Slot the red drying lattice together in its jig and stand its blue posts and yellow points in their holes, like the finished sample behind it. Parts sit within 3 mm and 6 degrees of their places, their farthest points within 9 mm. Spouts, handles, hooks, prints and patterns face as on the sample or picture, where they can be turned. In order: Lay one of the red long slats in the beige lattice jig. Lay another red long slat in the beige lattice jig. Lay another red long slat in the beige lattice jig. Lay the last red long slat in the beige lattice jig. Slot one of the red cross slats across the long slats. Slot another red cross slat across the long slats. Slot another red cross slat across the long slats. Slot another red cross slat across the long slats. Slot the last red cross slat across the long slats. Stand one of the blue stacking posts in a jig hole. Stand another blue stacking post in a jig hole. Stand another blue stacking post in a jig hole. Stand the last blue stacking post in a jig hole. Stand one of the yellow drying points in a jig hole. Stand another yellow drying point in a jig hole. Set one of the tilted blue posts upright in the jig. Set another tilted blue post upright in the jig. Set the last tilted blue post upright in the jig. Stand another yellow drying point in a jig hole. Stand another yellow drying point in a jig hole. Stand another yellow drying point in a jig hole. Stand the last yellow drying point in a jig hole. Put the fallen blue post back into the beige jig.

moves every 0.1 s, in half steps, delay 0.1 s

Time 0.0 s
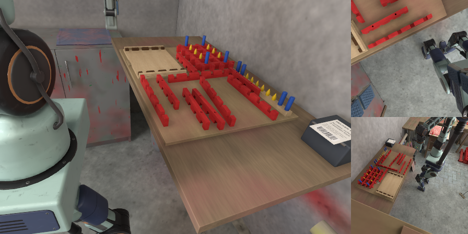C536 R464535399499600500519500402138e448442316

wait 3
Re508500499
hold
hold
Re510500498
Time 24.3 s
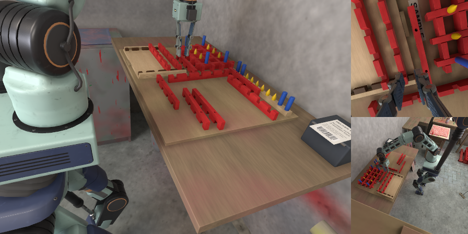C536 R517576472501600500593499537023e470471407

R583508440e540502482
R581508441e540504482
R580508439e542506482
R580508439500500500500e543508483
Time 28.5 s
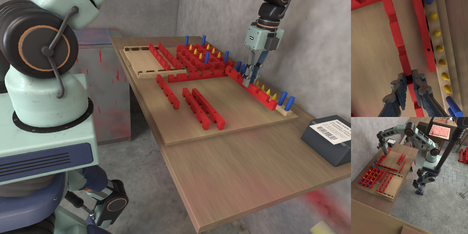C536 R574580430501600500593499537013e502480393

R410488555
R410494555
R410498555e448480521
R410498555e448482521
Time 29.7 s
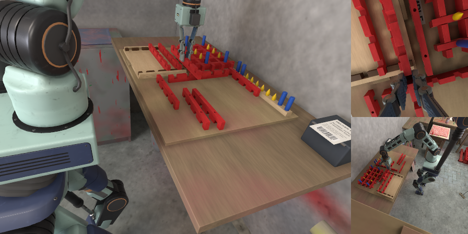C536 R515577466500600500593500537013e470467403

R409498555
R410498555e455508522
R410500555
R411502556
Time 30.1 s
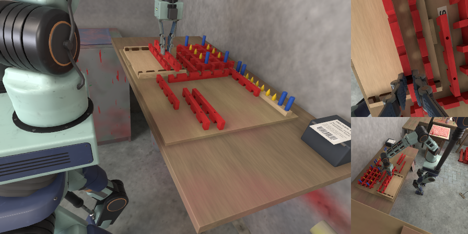C536 R495577478500600500593500537013e460468407

R424510546
R436516539
R459520527
R480522513
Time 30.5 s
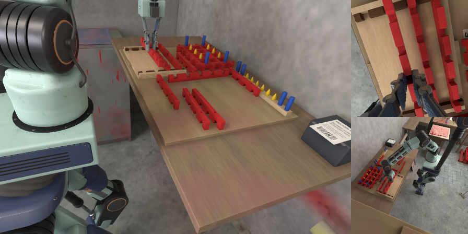C536 R479579487500600499593501537013e453472412

R495514504
R498508501
R500504500
hold
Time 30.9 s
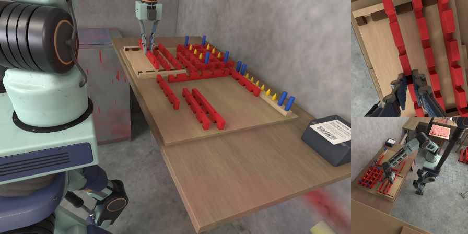C536 R478582488499600500593501537013e453474414

hold
hold
R501498497496500495500
R500498496494500492500
R497504499495500493500
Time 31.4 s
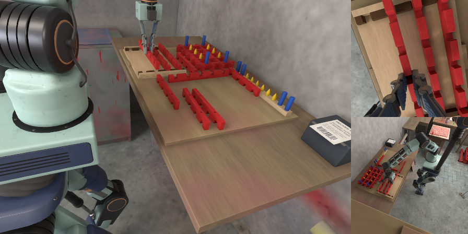C536 R478582488501600499593500537013e452474414

R498512501
R499512503
R497510503
R499510503503500501500
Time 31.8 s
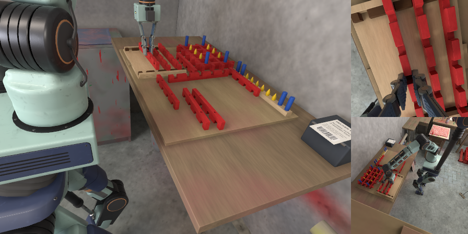C536 R478584488504600496593498537013e451475416

R500512500505500502500
R500514500505500502500
R502516499503498503500
hold
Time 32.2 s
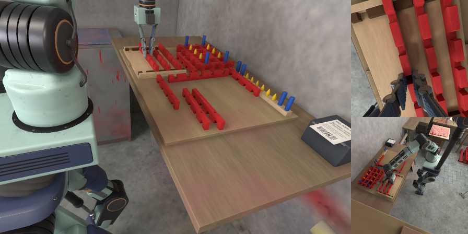C536 R478587488502600499593498537013e451475415

R500506500
hold
hold
R500508500502500499510
hold
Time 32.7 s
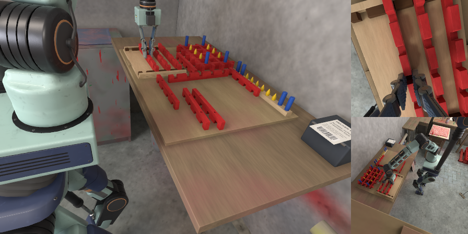C536 R478587488501600500593499537013e452475415

hold
hold
R500488500
R500474500
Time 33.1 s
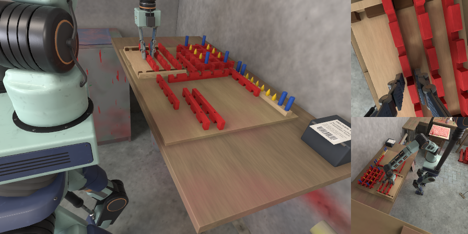C536 R478588488502600500593498537023e452475415

R502454499
R505434498498502501500
R516438493498512501500
R535464485500526500500e501488487
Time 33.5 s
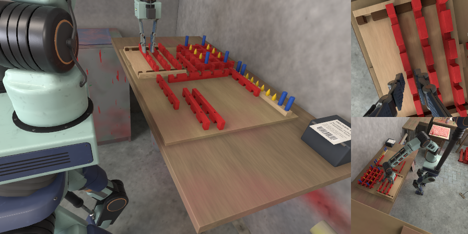C536 R478579488502600500593498537023e452472412

R545490478500534500500
R547502477500536500500
R549506478500536500500
R549508478500536500500
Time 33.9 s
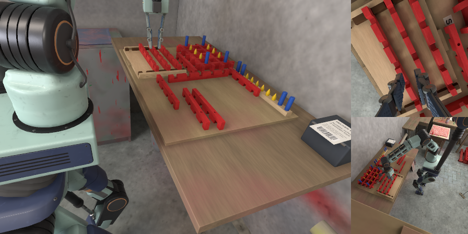C536 R487574484502600500599498515023e453470410

R551508476500538500500
R549506477500538500500
R548506479500536500500
R549508478500536500500
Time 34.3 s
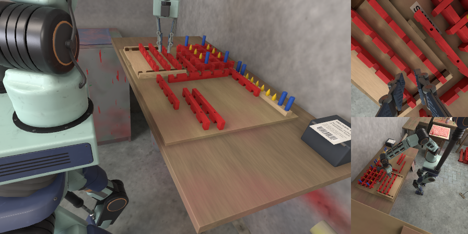C536 R497576479501600500599499487023e457470410

R547508477500536500500
R549508477500536500500
R547508477500534500500
R549508478502536499500
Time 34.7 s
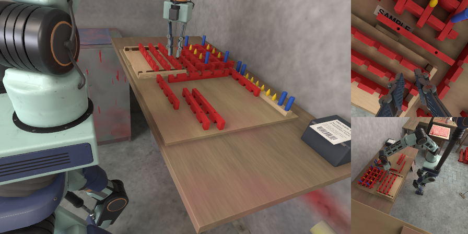C536 R508577474500600499592499460023e460471410

R549506478502536499500e511508506
R549506477500536500500
R548506479500536500500
R548508479500536500500
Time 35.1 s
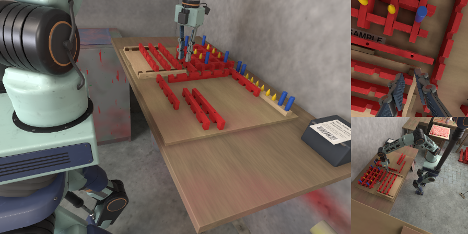C536 R519579469500600500578500437023e464473411

R548506479502536499500
R549508477502536499500
R545508478500534500500
R540506482500530500500
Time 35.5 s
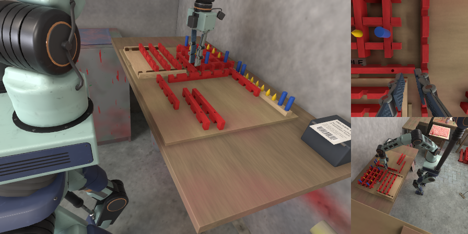C536 R529581464500600500557500418023e469476412

R529504487499522498500
R520502491499514498500
R511504495500508500500
R505504498
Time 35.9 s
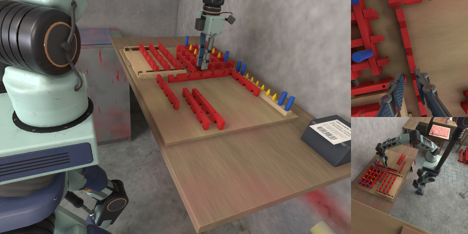C536 R536582461500600500542500409023e472478413

R502504499
hold
hold
hold
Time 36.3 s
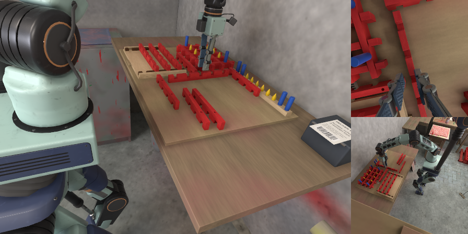C536 R537582461500600500541500409023e473478413

R502508495
R504518489500502500500
R503528492
R501532497
R500528500
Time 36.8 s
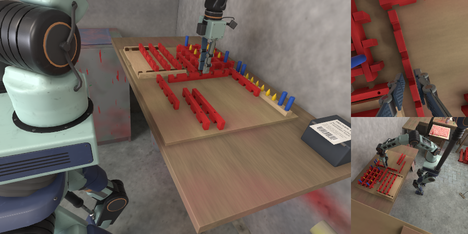C536 R538586460500600500540500408023e473479413

R501518502
R500508500
hold
hold
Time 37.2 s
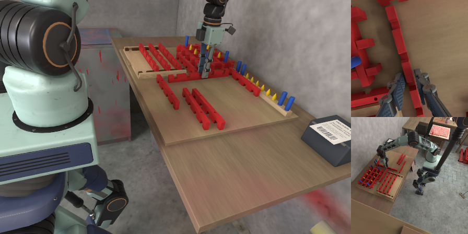C536 R538590460500600500540500408023e474481414

R500500500502500499476
hold
hold
hold
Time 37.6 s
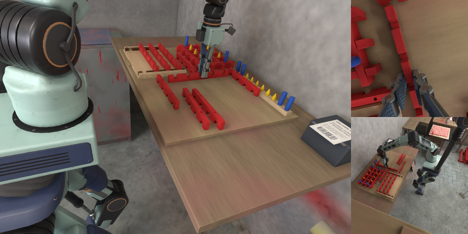C536 R538590460500600501540501408014e474481414

R500496500
R500486500
R500470500
R500450500e488486492
